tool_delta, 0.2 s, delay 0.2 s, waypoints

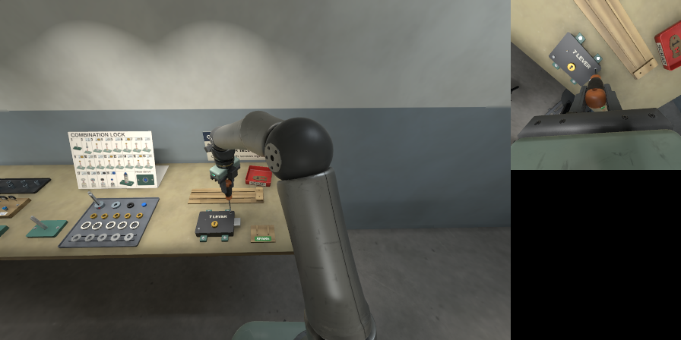R -109 540 523, -2 100 1, 60 0 80, 31. Camera 750, 0 65 76, 100 0 0

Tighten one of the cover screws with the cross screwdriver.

R501502493502499444491
